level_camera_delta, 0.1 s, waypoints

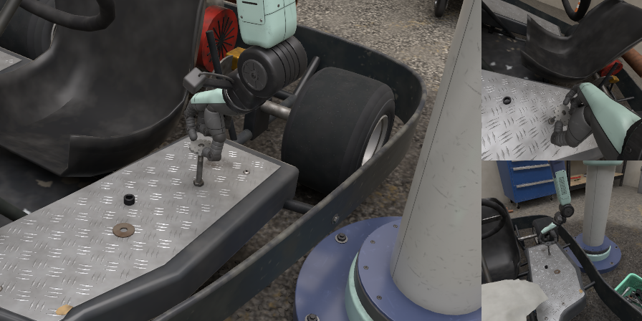R -48 619 794, -20 97 -15, -47 5 88, 23, tips 17 20 106, 17 72 108, 7 44 67, -10 42 59, -22 40 54. Camera 926, 2 63 78, 100 -3 0

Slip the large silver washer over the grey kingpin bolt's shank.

R500506499497500504498t500501499i500498499m500500499r500501498l500500500
